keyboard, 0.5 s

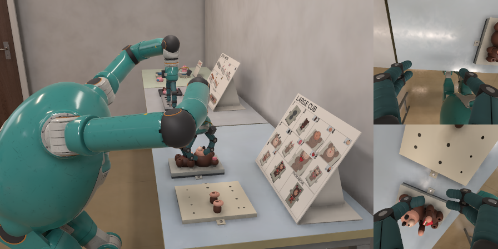R 33 499 1126, 1 100 1, -81 1 -59, 36, tips 0 -28 130, 12 26 131, -12 26 130. L -66 402 1488, 0 100 0, 14 0 -99, 94, tips 0 56 146, 12 -55 147, -12 -55 147. Base. Camera 596, -1 32 95, 100 2 0

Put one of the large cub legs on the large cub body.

R> d28 f9 s105 e2 x1 middle 0 1 1
